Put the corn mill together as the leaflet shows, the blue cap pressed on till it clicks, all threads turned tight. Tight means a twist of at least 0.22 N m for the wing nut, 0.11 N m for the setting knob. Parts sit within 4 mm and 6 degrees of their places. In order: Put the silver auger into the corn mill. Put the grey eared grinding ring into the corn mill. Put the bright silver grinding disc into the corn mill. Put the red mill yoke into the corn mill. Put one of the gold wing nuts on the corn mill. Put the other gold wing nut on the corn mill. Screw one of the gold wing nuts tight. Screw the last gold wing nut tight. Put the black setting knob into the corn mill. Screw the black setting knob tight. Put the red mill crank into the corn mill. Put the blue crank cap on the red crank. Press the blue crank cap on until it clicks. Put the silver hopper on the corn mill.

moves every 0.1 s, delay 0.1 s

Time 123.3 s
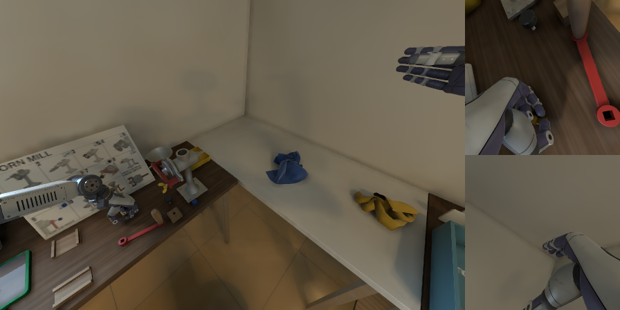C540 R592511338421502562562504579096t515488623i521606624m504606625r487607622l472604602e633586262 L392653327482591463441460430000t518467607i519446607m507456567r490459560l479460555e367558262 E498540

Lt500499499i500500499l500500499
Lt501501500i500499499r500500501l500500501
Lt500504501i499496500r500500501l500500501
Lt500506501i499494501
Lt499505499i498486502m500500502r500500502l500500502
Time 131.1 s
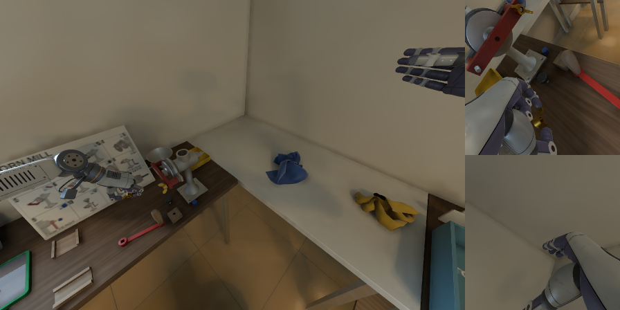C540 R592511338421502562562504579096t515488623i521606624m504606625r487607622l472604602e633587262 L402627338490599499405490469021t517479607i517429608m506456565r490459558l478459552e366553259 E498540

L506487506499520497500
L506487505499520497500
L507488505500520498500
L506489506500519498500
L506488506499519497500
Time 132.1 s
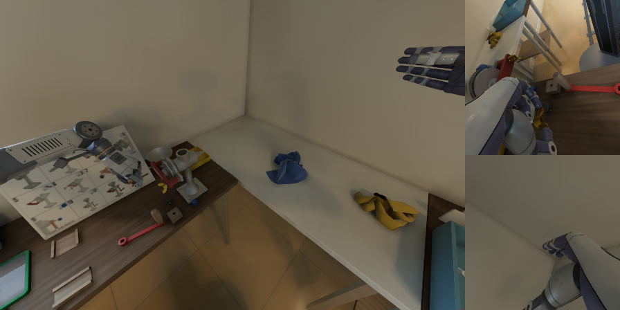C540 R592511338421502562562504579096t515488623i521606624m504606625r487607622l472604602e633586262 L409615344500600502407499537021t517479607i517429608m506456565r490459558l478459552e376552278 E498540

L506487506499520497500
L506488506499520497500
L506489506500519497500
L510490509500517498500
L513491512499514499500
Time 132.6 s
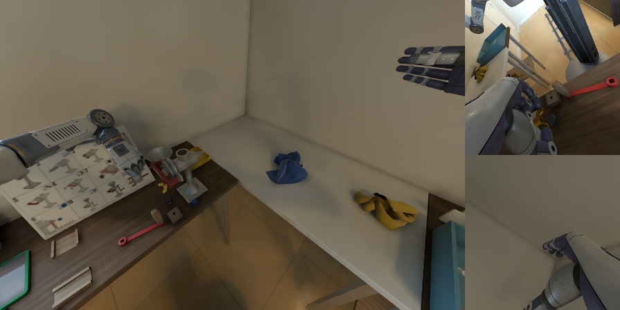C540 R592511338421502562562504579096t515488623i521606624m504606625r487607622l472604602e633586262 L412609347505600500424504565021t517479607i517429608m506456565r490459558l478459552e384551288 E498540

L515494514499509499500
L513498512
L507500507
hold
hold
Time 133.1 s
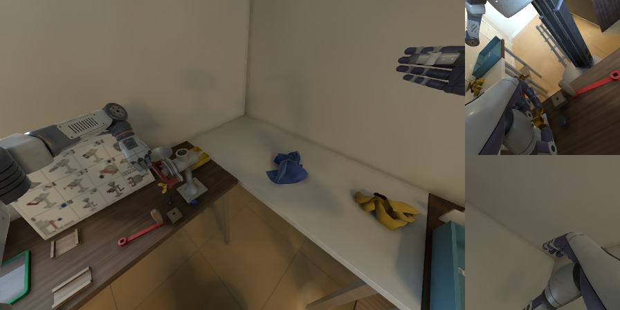C540 R592511338421502562562504579096t515488623i521606624m504606625r487607622l472604602e633586262 L417607352506600499430505571021t517479607i517429608m506456565r490459558l478459552e390551294 E498540

hold
hold
L502500501501500500500
L502500502501499500500
L502500502e501497500
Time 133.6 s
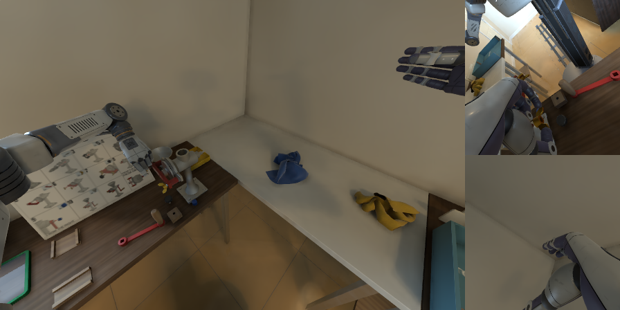C540 R592511338421502562562504579096t515488623i521606624m504606625r487607622l472604602e633586262 L417607352506600500429505571021t517479607i517429608m506456565r490459558l478459552e390551294 E498540

L503500503e503497501
Le503498503
hold
hold
hold
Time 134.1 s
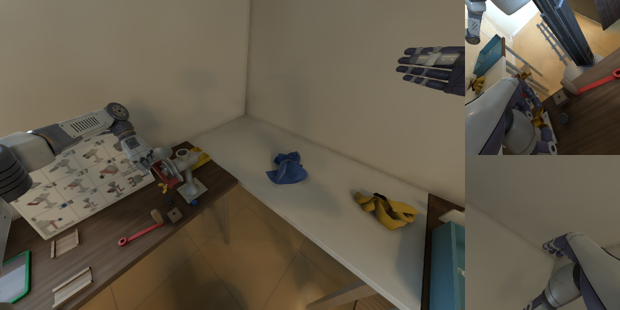C540 R592511338421502562562504579096t515488623i521606624m504606625r487607622l472604602e632586262 L418607353506600500429505570021t517479607i517429608m506456565r490459558l478459552e391550295 E498540

hold
hold
hold
L501500501501500499500
L501500502
L502500502
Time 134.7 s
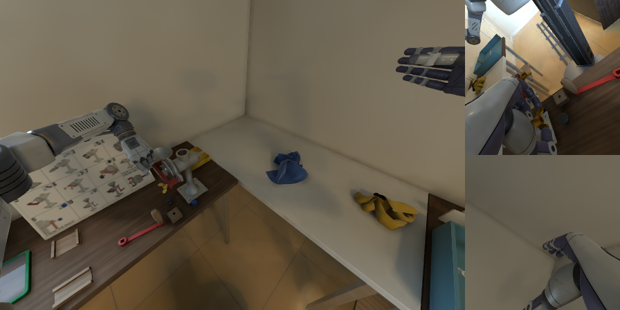C540 R592511338421502562562504579096t515488623i521606624m504606625r487607622l472604602e633586262 L419607353507600500429505570021t517479607i517429608m506456565r490459558l478459552e391550295 E498540

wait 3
L500500500
hold
L501500501
L502500502
L503500503
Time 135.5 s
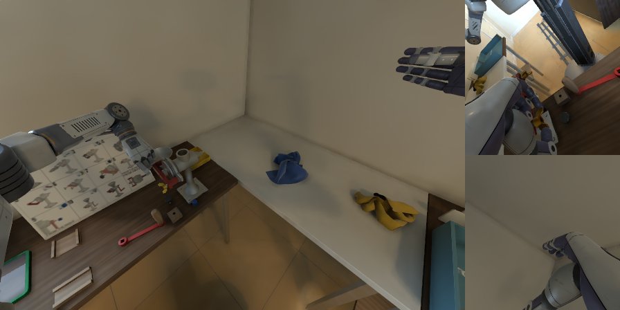C540 R592511338421502562562504579096t515488623i521606624m504606625r487607622l472604602e633586262 L419607354507600500429505570021t517479607i517429608m506456565r490459558l478459552e392551296 E498540

L503500503
L503500503
L503500502
L502500502
hold
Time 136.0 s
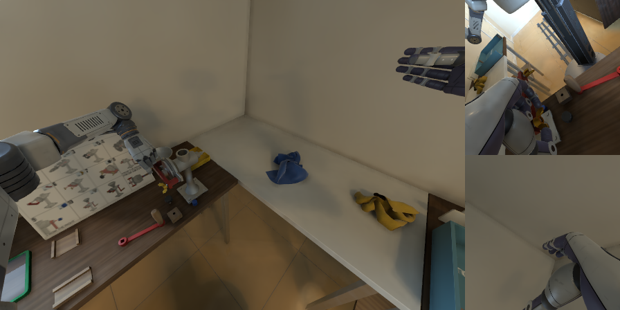C540 R592511338421502562562504579096t515488623i521606624m504606625r487607622l472604602e633586262 L420607355507600500429505570021t517479607i517429608m506456565r490459558l478459552e393551297 E498540

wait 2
Lt499497499i500504499r500499500
Lt500499500i500501500
Lt500501500i500499500r500501500
Lt500504500i500497500r500501500
Lt498505501i500494500
Lt499505500i499493499m500501504r500500503l500501502
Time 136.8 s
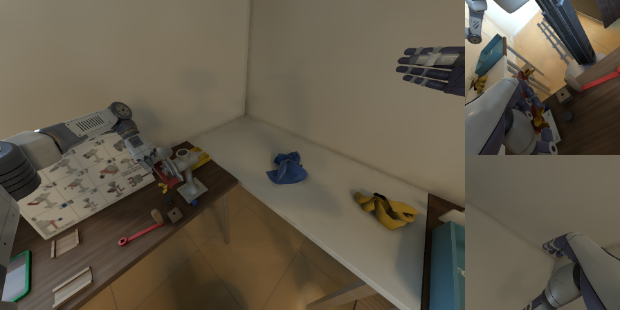C540 R592511338421502562562504579096t515488623i521606624m504606625r487607622l472604602e633586262 L421607355507600500429505570025t517481607i517427609m506456565r490459558l478459552e393551297 E498540

Lm500500506r500500504l501503503
Lm500500506l501502505
L500499500m500500505r500500502
L499493499r500500502l500500503
L497486498t500499500m500500502r500500502
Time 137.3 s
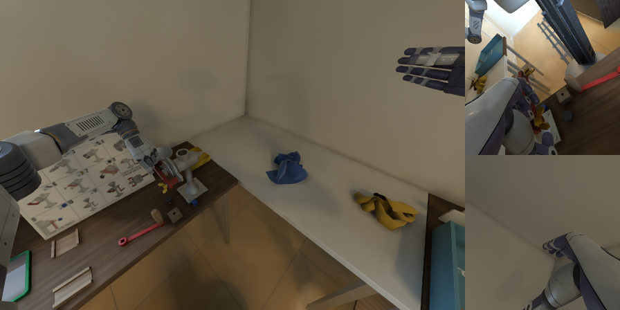C540 R592511338421502562562504579096t515488623i521606624m504606625r487607622l472604602e633586262 L421607355507600500429505570031t516485607i516421608m506457573r490459562l479461557e393551297 E498540

L493481494r500500502l500500502
L490482491r500500502
L492488493
Lr500501501
hold
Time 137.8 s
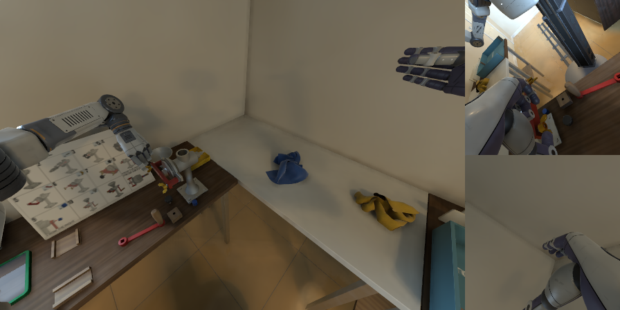C540 R592511338421502562562504579096t515488623i521606624m504606625r487607622l472604602e633586262 L418600353507600501429504570030t516484607i516421608m506457574r490459565l478461559e390548294 E498540

hold
hold
hold
Lt514493503i500494502m499500506r500500502
Lt539475501i501473508m498490532r500500516l500501504
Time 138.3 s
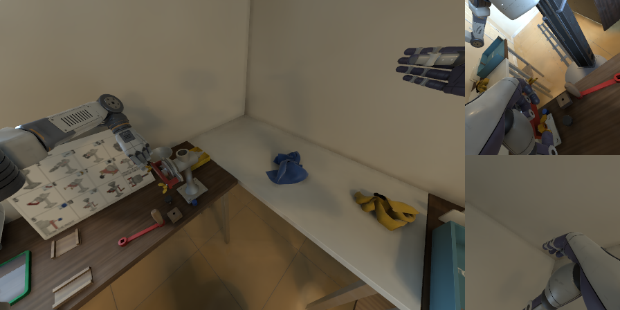C540 R592511338421502562562504579096t515488623i521606624m504606625r487607622l472604602e633586262 L418600353507600500429505570030t517484607i516421608m506457574r490460566l479461560e390548294 E498540

L500500500t550454490i505449498m497447550r496474548l497492529
Lt537440474i507453491m498403527r493423546l487457544
Lt506439467i509467483m500405492r493403514l478427525
Lt490458473r497430485l485431497
Lt489480485i503496496m501490492r500472484l495468489
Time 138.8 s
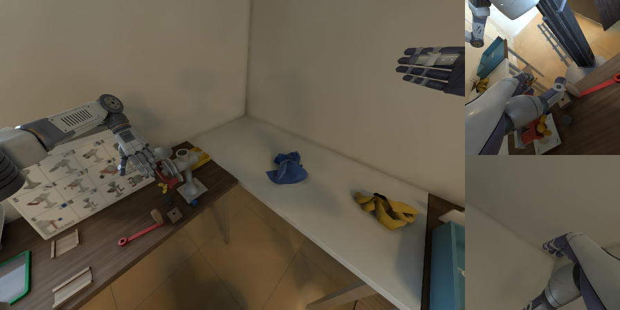C540 R592511338421502562562504579096t515488623i521606624m504606625r487607622l472604602e633586262 L418600352507600500429505570036t571409580i525360601m504355611r483374613l461404603e390548294 E498540

Lt492497500i498510510m500509507r500491492l500491493
Lt494513511i491539526m499549520r501519512l500505503
Lt486528515i491570527m500589498r503567515l506538511
Lt476540509i495574514m502586465r506593481l515570491
Lt468542496i500553500m503549450r506569452l516562467
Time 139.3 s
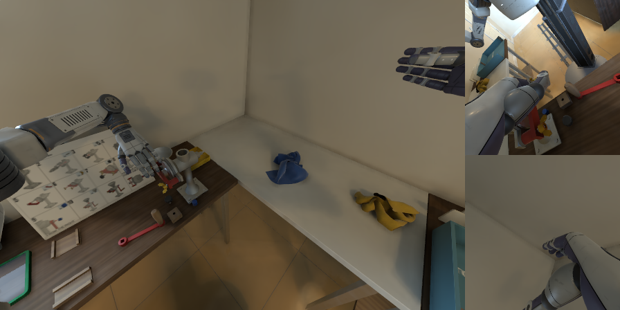C540 R592511338421502562562504579096t515488623i521606624m504606625r487607622l472604602e633586262 L418600352507600500429505570000t551419587i516413628m503428618r485411620l461414604e390548294 E498540

Lr503528452l519528461
Lt487516497
Lt494503497i500503499m500501497r500501494l501501492
Lt498502498i500503499r500500499l501500495
L500500499503503502500t499501498l500500497
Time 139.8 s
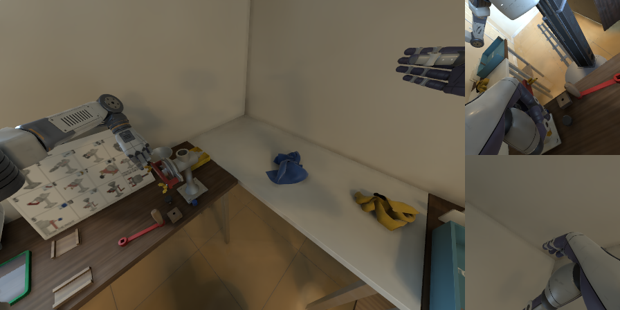C540 R592511338421502562562504579096t515488623i521606624m504606625r487607622l472604602e633586262 L418600352507600500429505570000t522455582i517451625m506457575r490460567l478461562e390548294 E498540

L500501499506507503500t499501499
L500502498509510504500e494492494
L500503497511512504500
L499503496512514505500
L499503497513514505500
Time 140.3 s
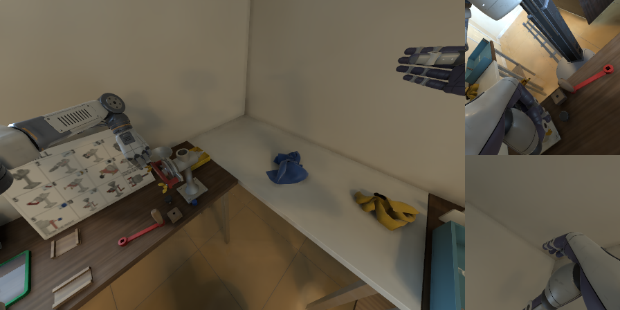C540 R592511338421502562562504579096t515488623i521606624m504606625r487607622l472604602e633586262 L417601352502599513440491579000t521456580i517453624m506457575r490460567l478461560e386545290 E498540

L499504497513514505500
L499504497513514504500
L499503497512515505500
L499503497512514505500
L500504497512514505500e490495486
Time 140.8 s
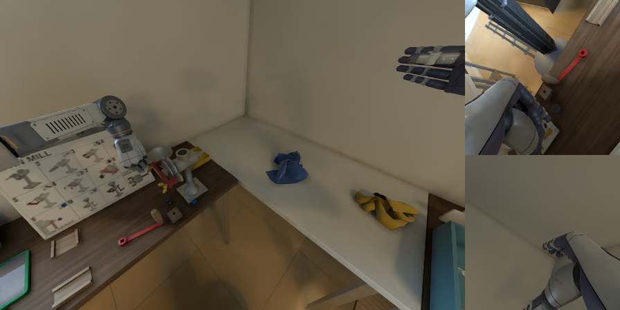C540 R592510338421502562562504579096t515488623i521606624m504606625r487607622l472604602e633586262 L417602351500594534463468587000t521456580i517453624m506457575r490460567l478461560e381544284 E498540

L499504496513514504500
L499504497513514505500
L498504497513514505500
L498504497512514505500
L498504497512514505500
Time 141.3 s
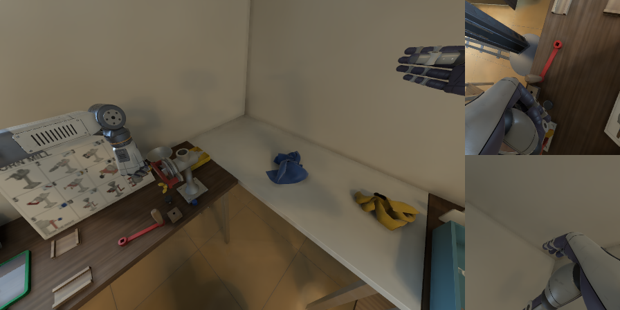C540 R592511338421502562562504579096t515488623i521606624m504606625r487607622l472604602e633586262 L416604351503584554487447584000t521456580i517453624m506457575r490460567l478461560e376544276 E498540

L499504497512514505500
L498505497513514505500
L498505497513514504500
L498505498513514504500
L498505498512514505500
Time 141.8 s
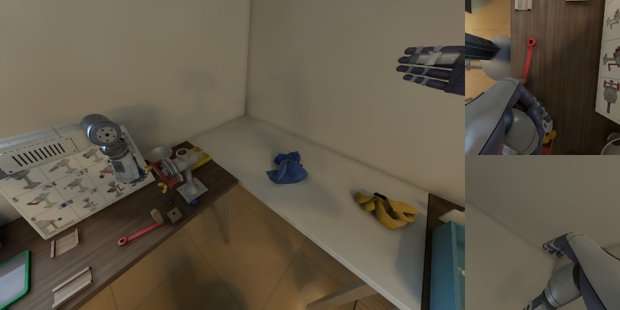C540 R592511338421502562562504579096t515488623i521606624m504606625r487607622l472604602e633586262 L416606350511571569511430571000t521456580i517453624m506457575r490460567l478461560e371546268 E498540

L498505498512514505500
L498505498512514505500
L497504498513514505500
L497505498513514505500
L497505498513514505500
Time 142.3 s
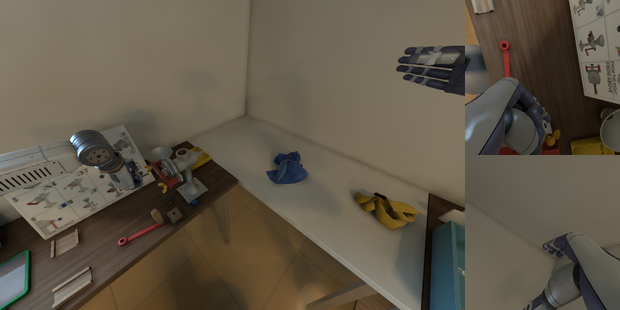C540 R592511338421502562562504579096t515488623i521606624m504606625r487607622l472604602e633586262 L415607350524557579532419549000t521456580i517453624m506457575r490460567l478461560e366550259 E498540

L498505498513514505500
L498504498513514505500
L498504498512514505500
L497505498512514504500
L497504499511512504500
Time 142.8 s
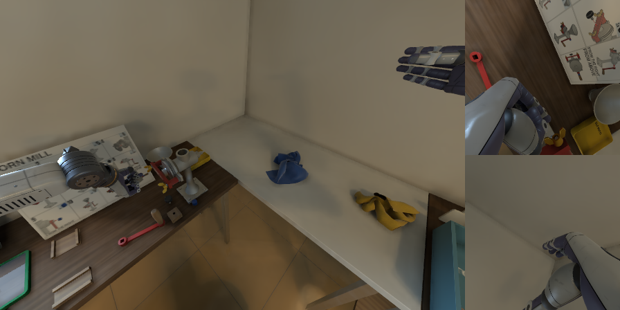C540 R592511338421502562562504579096t515488623i521606624m504606625r487607622l472604602e633586262 L415609349539542582548415521000t521456580i517453624m506457575r490460567l478461560e363553249 E498540

Re500499500 L498504499509510503500e498496488
Re500499500 L499502500508509503500e499488493
Re500499500 L499502501510510504500e500484495
L499504501511511504500e501487496
L502504503508509503500
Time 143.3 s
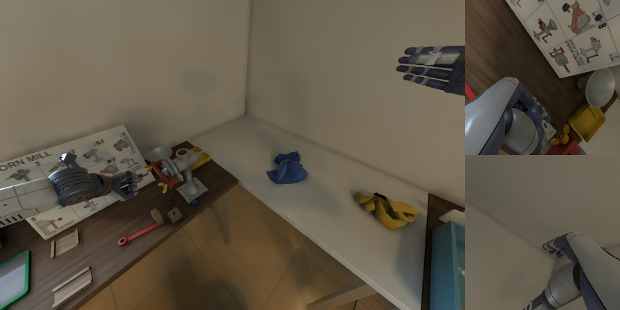C540 R592511338421502562562504579096t515488623i521606624m504606625r487607622l472604602e633586262 L415610349552531580555416497000t521456580i517453624m506457575r490460567l478461560e363549244 E498540

L506503507504505502500
L507502507
hold
hold
hold
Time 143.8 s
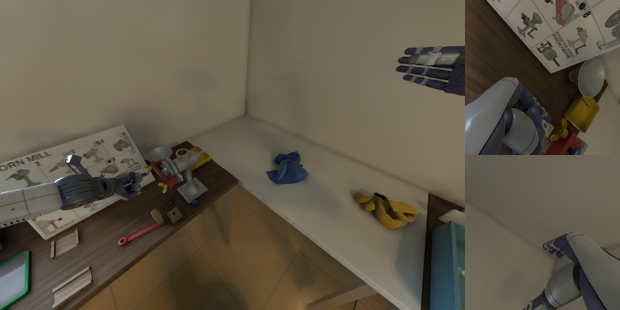C540 R592511338421502562562505579096t515488623i521606624m504606625r487607622l472604602e633586262 L417611351556528578556418488000t521456580i517453624m506457575r490460567l478461560e363547247 E498540

hold
hold
L504500503
L508500505e502499509
L509500506e502500510
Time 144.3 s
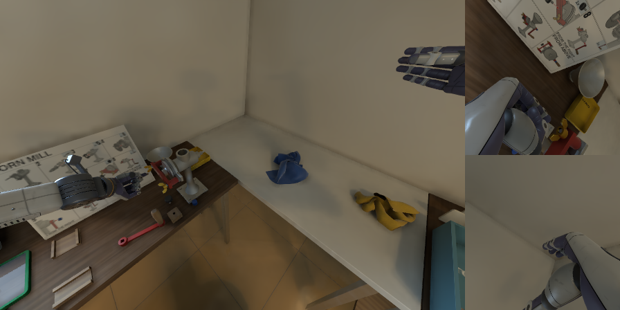C540 R592511338421502562562504579096t515488623i521606624m504606625r487607622l472604602e633586262 L418611351556528578556418488000t521456580i517453624m506457575r490460567l478461560e364546250 E498540

L507500506e502501509
L501498508e501499506
L495497509e500501502
L491492509e500501499
L492487508e500495498
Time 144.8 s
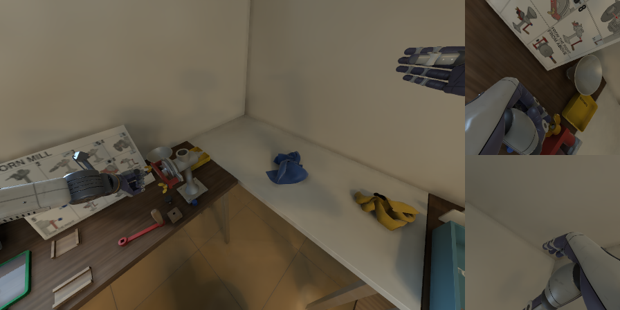C540 R592511338421502562562504579096t515488623i521606624m504606625r487607622l472604602e633586262 L418610355556528578556418489000t521456580i517453624m506457575r490460567l478461560e365547252 E498540

L495483505e501488499
L500481500e502483499
L506482495
L510486491
L513493487e497507492
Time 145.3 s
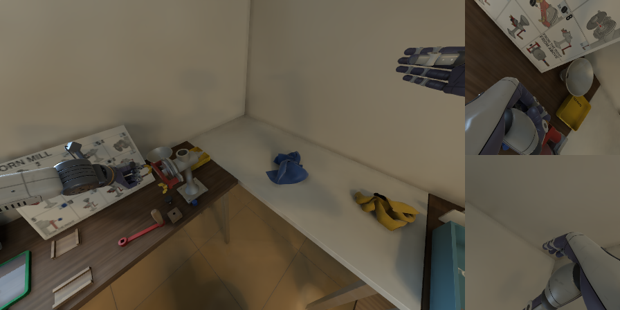C540 R592511338421502562562504579096t515488623i521606624m504606625r487607622l472604602e633586262 L418603356556528578556418489000t521456580i517451625m506457575r490460567l478461560e365542250 E498540

L514500486i500502499e497511494
L513509487e497512496
L510514490e498511499
L505518495i500499500e500511503
L500519500i499496501e500509504
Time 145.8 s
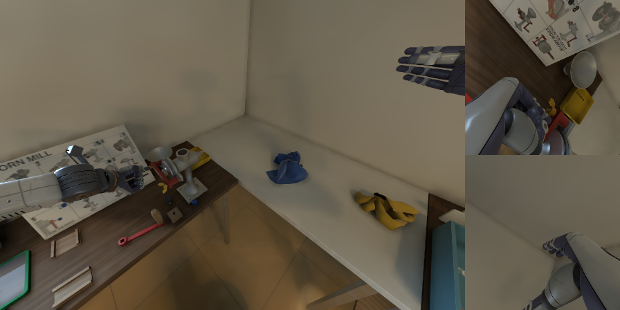C540 R592510338421502562562504579096t515488623i521606624m504606625r487607622l472604602e633586262 L424604350556528578556418488000t521457580i518456623m506457575r490460567l478461560e364547249 E498540

L494518507i499495502e500509505
L490514510i499494502e501505505
L486507513
L486499514i499496501
L488491513
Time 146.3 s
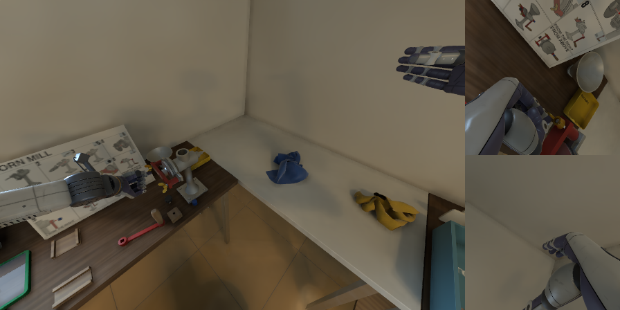C540 R592510338421502562562504579096t515488623i521606624m504606625r487607622l472604602e633586262 L420610354556528578556418488000t521456580i518454624m506457575r490460567l478461560e364549251 E498540

L491486511i499496501e502485503
L495481506i499495501e502479501
L500479500i499495501e503479500
L507482494i499495501
L511487490
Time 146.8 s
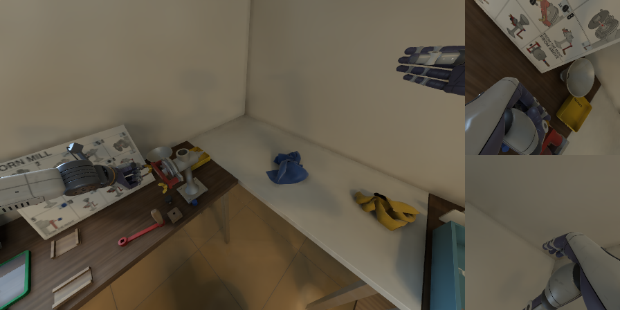C540 R592511338421502562562504579096t515488623i521606624m504606625r487607622l472604602e633586262 L418604356556528578556418489000t521456580i517450625m506457575r490460567l478461560e365542251 E498540

L513494487e497508493
L514501486i500499500e496513493
L512510487i500499500e497514496
L510515490i500499500e500511502
L504519496e499510502
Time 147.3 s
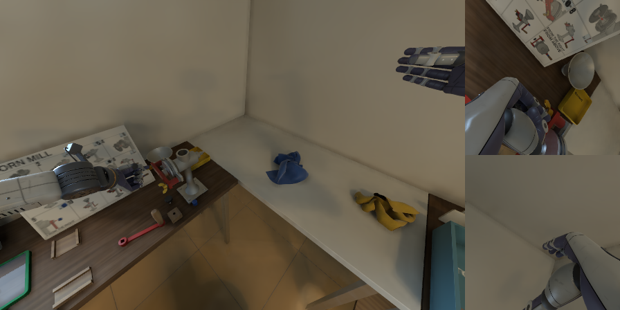C540 R592511338421502562562504579096t515488623i521606624m504606625r487607622l472604602e633586262 L423603351556528578556418488000t521456580i517453624m506457575r490460567l478461560e364546249 E498540

L499520501e500510504
L493518507i499496501e500509504
L489513511i499496501
L487505514
L486498514i499495501
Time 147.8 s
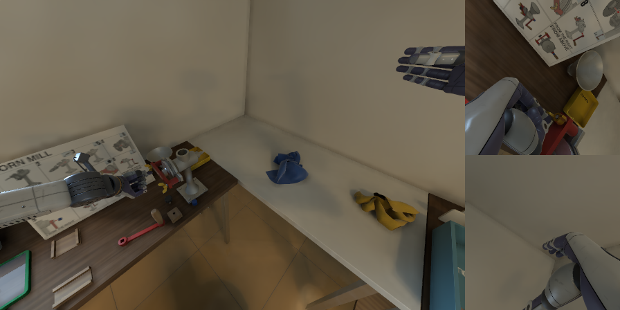C540 R592511338421502562562504579096t515488623i521606624m504606625r487607622l472604602e633586262 L421610353556528578556418488000t521456580i518455623m506457575r490460567l478461560e364549252 E498540

L488491512e501490502
L491485509i499495501e502483502
L496481505i499494501e503479502
L502480499i499494501e501483497
L508482493e500493495
